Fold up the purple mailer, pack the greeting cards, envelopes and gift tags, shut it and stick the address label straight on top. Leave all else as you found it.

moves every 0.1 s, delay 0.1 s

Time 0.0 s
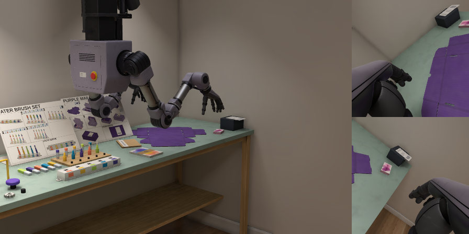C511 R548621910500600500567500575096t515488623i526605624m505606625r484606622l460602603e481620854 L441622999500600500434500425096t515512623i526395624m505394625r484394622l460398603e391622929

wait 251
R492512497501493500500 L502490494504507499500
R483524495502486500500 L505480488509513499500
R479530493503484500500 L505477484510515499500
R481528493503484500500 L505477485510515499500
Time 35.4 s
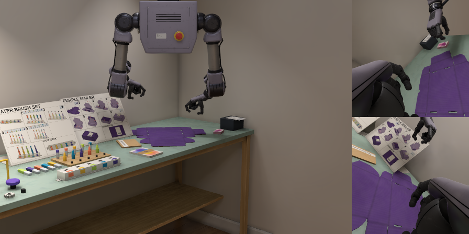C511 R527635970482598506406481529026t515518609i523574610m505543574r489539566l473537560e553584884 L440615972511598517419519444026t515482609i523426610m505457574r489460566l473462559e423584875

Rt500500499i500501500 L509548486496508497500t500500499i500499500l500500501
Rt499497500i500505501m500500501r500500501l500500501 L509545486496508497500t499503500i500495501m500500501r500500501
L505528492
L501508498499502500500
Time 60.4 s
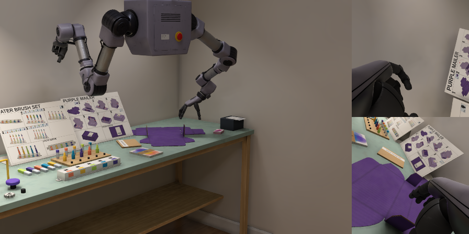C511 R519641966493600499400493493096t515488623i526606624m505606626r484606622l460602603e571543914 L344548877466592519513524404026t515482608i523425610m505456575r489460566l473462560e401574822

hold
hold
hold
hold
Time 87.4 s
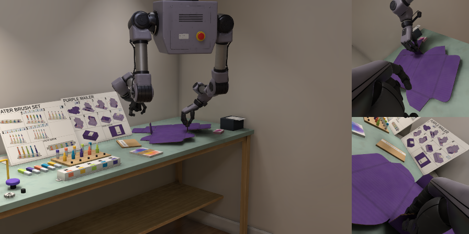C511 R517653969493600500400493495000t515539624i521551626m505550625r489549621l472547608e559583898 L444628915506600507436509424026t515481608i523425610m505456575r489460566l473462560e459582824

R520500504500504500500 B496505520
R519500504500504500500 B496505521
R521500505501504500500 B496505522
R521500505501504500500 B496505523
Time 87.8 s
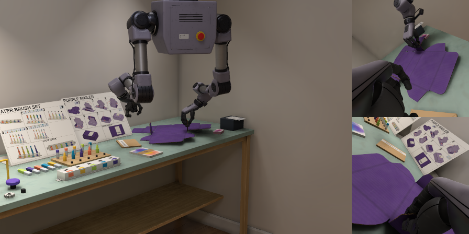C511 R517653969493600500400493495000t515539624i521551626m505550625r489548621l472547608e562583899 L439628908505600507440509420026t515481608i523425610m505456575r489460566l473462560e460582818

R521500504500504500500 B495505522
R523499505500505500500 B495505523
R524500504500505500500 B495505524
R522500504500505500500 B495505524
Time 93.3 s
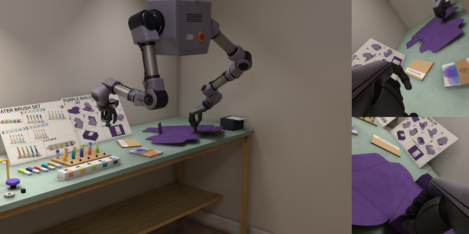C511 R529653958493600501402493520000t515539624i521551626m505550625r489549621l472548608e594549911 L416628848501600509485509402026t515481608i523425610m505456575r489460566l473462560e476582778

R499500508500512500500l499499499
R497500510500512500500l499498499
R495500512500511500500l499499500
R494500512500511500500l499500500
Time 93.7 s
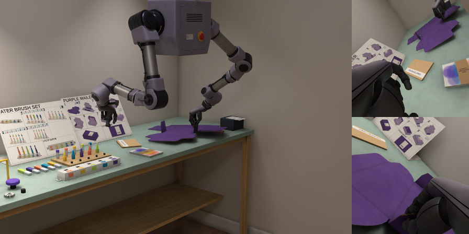C511 R529653962493600502407493537000t515539624i521551626m505550625r489549621l472548608e594551907 L416628848501600509485509402026t515481608i523425610m505456575r489460566l473462560e476582778

R493500513501511500500i497470483l499499500
R491500514501511500500
R490500515500510500500
R489500516500510500500
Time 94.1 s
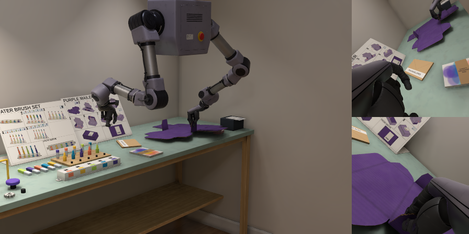C511 R525653968493600503415493552000t515539624i521551626m505550625r489549621l472548608e590557904 L416628848501600509485509402026t515481608i523425610m505456575r489460566l473462560e476582778

R487500516501511500500
R486500515501510500500
R485500515500510500500
R485500516500510500500
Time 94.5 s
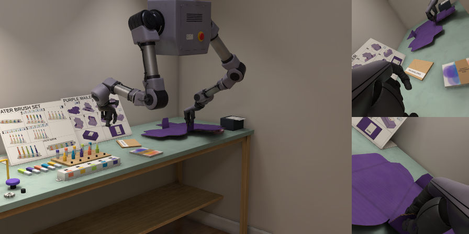C511 R520653975494600504424493564000t515539624i521551626m505550625r489549621l472548608e583563902 L416628848501600509485509401026t515481608i523425610m505456575r489460566l473462560e477582778

R483500516500511499500
R481500516500511500500
R479500516501512500500
R479500515501512500500
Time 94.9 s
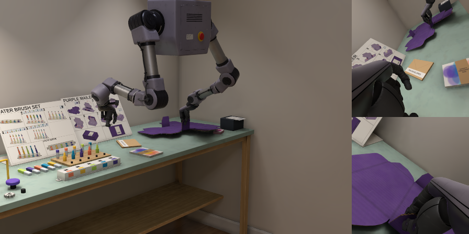C511 R512653982495600505435493576000t515539624i521551626m505550625r489549621l472548608e574570902 L416628848501600509485509401026t515481608i523425610m505456575r489460566l473462560e477582778

R477500512500512500500
R476500510500513500500
R476500505501514500500
R476500500500514499500
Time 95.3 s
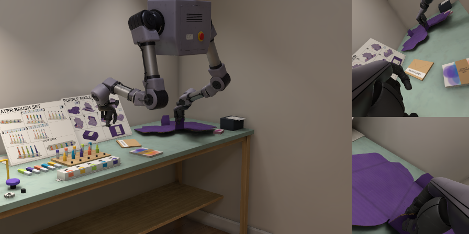C511 R502653988496600506451493587000t515539624i521551626m505550625r489549621l472548608e561576902 L416628848501600509485509402026t515481608i523425610m505456575r489460566l473462560e477582778

R484500498500509500500
R495499500501503500500
R501500500
hold
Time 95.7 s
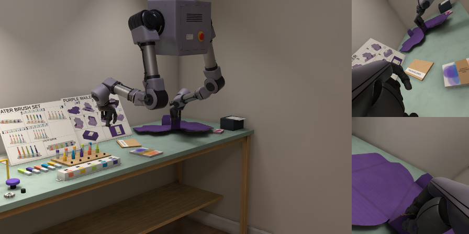C511 R497653987497600507461493592000t515539624i521551626m505550625r489549621l472548608e553579900 L416628848501600509485509402026t515481608i523425610m505456575r489460566l473462560e476582778

hold
hold
hold
R500500499
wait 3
R492500496500506500500
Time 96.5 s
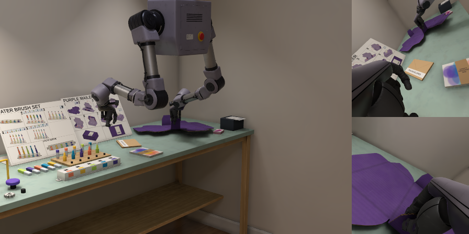C511 R497653987497600507461493592000t515539624i521551626m505550625r489549621l472548608e553579899 L416628848501600509485509402026t515481608i523425610m505456575r489460566l473462560e476582778

R485500492500512500500
R482500489500513500500
R485500489500513500500
R488500488500513500500
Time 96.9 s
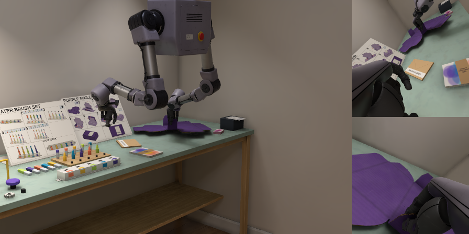C511 R491653983498600507476493597000t515539624i521551626m505550625r489549621l472548608e547582896 L416628848501600509485509401026t515481608i523425610m505456575r489460566l473462560e476582778

R487499488500513500500
R487500488500513500500
R488500488500512500500
R487500488500513500500
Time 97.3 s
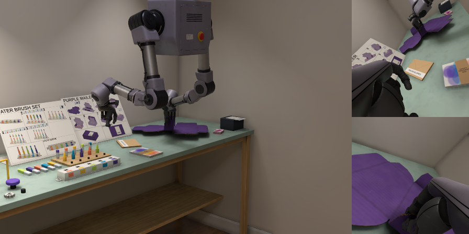C511 R486653978500600507496493600000t515539624i521551626m505550625r489549621l472548608e539584891 L416628848501600509485509402026t515481608i523425610m505456575r489460566l473462560e477582778

R485501490500513500500
R484502492500513500500
R483504494500513500500
R481505495499514500500
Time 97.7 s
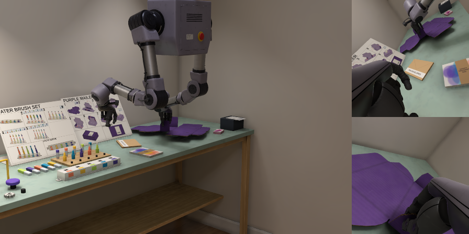C511 R479653974501600507515493599000t515539624i521551626m505550625r489549621l472548608e529584888 L416628848501600509485509402026t515481608i523425610m505456575r489460566l473462560e477582778

R480505497499514500500
R479507499500513500500
R479509500500512500500
R477509502500513500500
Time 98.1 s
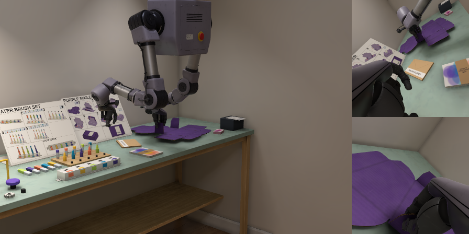C511 R470656973502600507535493594000t515539624i521551626m505550625r489549621l472548608e516582890 L416628848501600509485509401026t515481608i523425610m505456575r489460566l473462560e477582778

R478508503500512500500
R487505502500507500500
hold
hold
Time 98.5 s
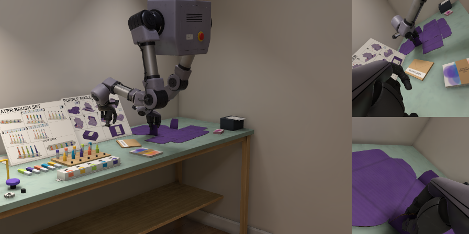C511 R463659974503600507547493588000t515539624i521551626m505550625r489549621l472548608e502578897 L416628848501600509485509402026t515481608i523425610m505456575r489460566l473462560e477582778

R500500500
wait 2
Rt505530485i498477488m500492496r500498499
Rt501511497i499492497m500497499r500499500
Rt500499500i500501500m500501500r500501500l500501500
hold
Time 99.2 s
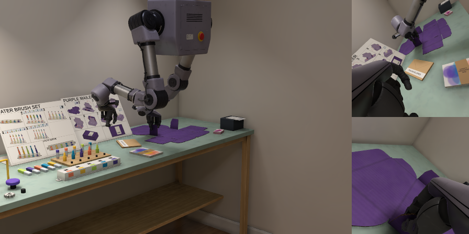C511 R463659974503600506547493588000t515538624i521551626m505550625r489549622l472548608e502578897 L416628848501600509485509402026t515481608i523425610m505456575r489460566l473462560e476582778

Rt500500499i500501500m500501499r500501500l500502500
Rm500501500r500501500
Rt500498500i500502500m500503500r500503500l499503500
Rt500494500i501508499m500507500r499509500l498508500
Rt500490500i501513499m500511500r499508499l497512501
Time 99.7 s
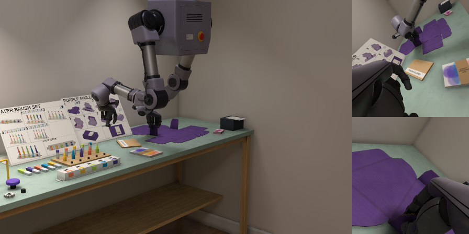C511 R463659974503600506547493588003t515536624i521554626m505553625r489551621l471550608e502578897 L416628848501600509485509402026t515481608i523425610m505456575r489460566l473462560e476582778

Rt500490500i501513499m500512500r499512500l497515501
Rt500492500i501509500m500510500r499511500l498510501
Rt500497500r499509501l498508500
hold
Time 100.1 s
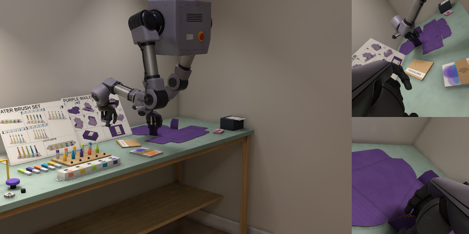C511 R463659974503600506547493588027t515525624i522567625m505566625r488564621l468566609e502578897 L416628848501600509485509402026t515481608i523425610m505456575r489460566l473462560e476582778

hold
hold
hold
R500489499 L488500504500499500500
R500477499 L476500508500498500500
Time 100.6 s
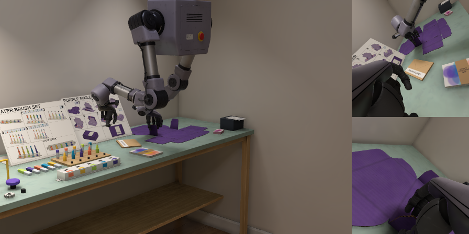C511 R463659974503600506547493588030t515524624i522569625m505569625r487569622l467570609e502578897 L416628848501600509485509402026t515481608i523425610m505456575r489460566l473462560e476582778

R499468500 L471499509
R500464500500499499500 L474499508500499500500
R499474495500492499500 L483500505
R498489490500485500500
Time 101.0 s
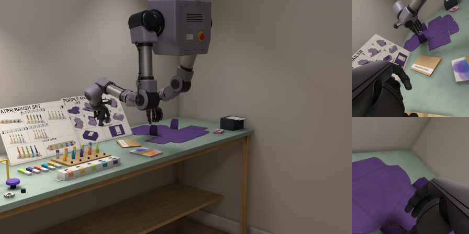C511 R463646974503600507547493588030t515524624i522569625m505569625r487569622l467570609e506580892 L405628851502600508487509401026t515481608i523425610m505456575r489460566l473462560e465584780

R500496486500482500500
R498496487500482500500
R497497487500482500500
R498497487500481500500
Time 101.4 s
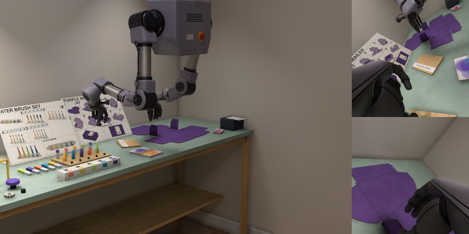C511 R462642969501600507524493597030t515524624i522569625m505569625r487569622l467570609e513582884 L403628852501600508487509401026t515481608i523425610m505456575r489460566l473462560e464584780

R499497487500482500500
R498496487500482501500
R498496487500482501500
R498496488501482500500
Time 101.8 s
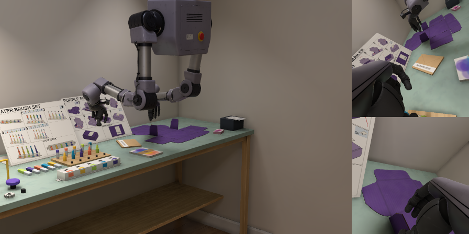C511 R461641963499600507496493600030t515524624i522569625m505569625r487569622l467570609e519584877 L403628852501600509487509401026t515481608i523425610m505456575r489460566l473462560e464584780

R498496488500482500500
R498496487500482501500
R498496488500482501500
R498496488500482500500
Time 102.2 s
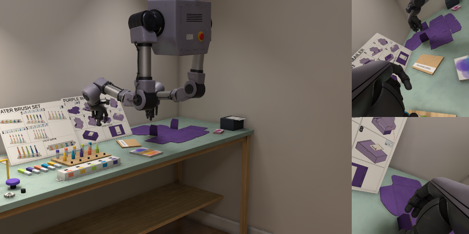C511 R460639957497600507468492594030t515524624i522569625m505569625r487569622l467570609e525584872 L403628852501600509487509401026t515481608i523425610m505456575r489460566l473462560e464584780

R498496488500482500500
R498496487500481500500
R498496488500482500500
R498496488500482500500
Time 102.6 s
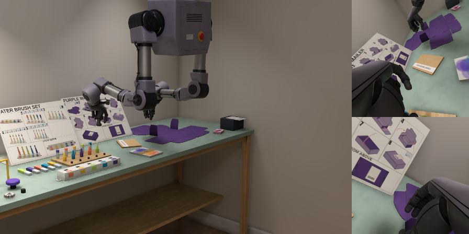C511 R459637952495600507443492582030t515524624i522569625m505569625r487569622l467570609e529584869 L403628852501600509487509401026t515481608i523425610m505456575r489460566l473462560e464584780

R499496487499482500500
R498496488499482500500
R498496488500481501500
R498496487500481501500
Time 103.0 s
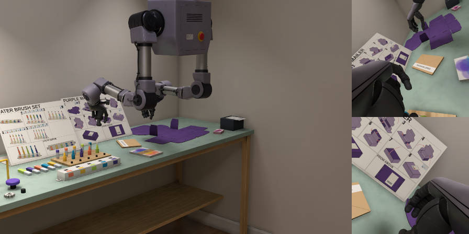C511 R458635946494600505423492563030t515524624i522569625m505569625r487569622l467570609e533584869 L403628852501600509487509401026t515481608i523425610m505456575r489460566l473462560e464584780

R498496487500482500500
R497496488499482500500
R498496488499481500500
R499496489500481500500
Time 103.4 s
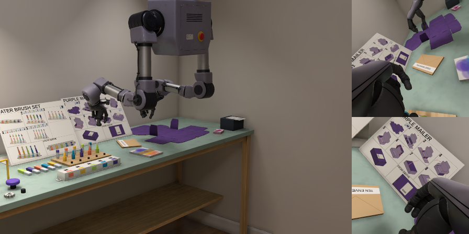C511 R457634940492600503408491539030t515524624i522569625m505569625r487569622l467570609e537584871 L403628852501600509487509401026t515481608i523425610m505456575r489460566l473462560e464584780

R498496488500482500500
R497496488499482500500
R497496488499482500500
R498496488500482500500
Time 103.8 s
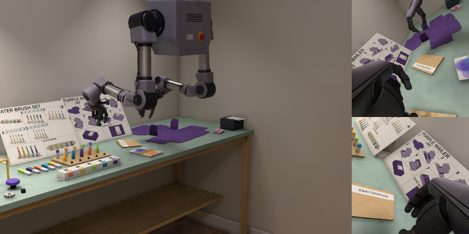C511 R456632935492600501401491511030t515524624i522569625m505569625r487569622l467570609e538584875 L403628852501600509487509401026t515481608i523425610m505456575r489460566l473462560e464584780

R498496488500482500500
R498496488499482500500
R497496488499481500500
R497496488500481500500
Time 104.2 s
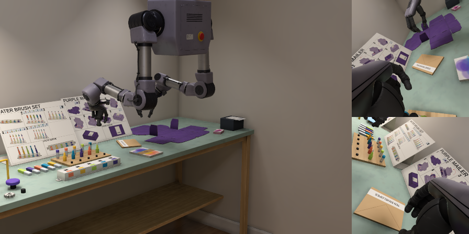C511 R455630929491600499402491484030t515524624i522569625m505569625r487569622l467570609e537584878 L403628852501600509487509401026t515481608i523425610m505456575r489460566l473462560e464584780

R498496487500482500500
R498496488499484500500
R499498493499489500500
hold
